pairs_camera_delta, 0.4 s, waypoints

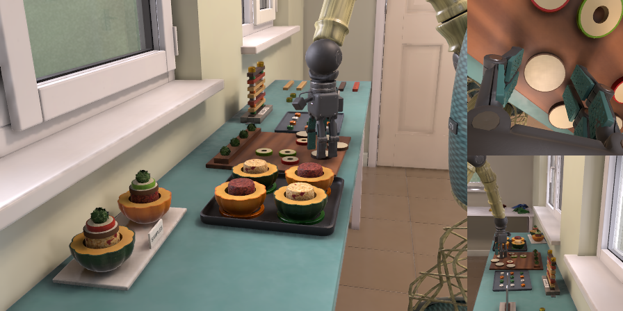R 227 -21 1271, 4 95 32, -17 -31 94, 65. Camera 431, -4 -95 -32

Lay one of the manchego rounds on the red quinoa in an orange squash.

position x=+0 y=+5 z=+2 rotation rx=+0.0 ry=+0.0 rz=+0.1
